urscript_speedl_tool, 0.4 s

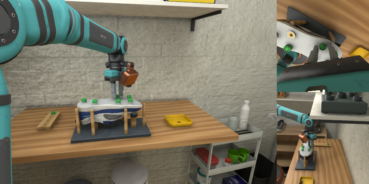R -97 232 769, 0 100 0, 65 0 76, 32. Camera 398, 0 27 96, 100 -1 0

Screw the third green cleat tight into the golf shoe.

speedl(in_tool([0.000, 0.000, 0.000, -0.01, 0.00, -1.65]), a=5)
rq_move(180)
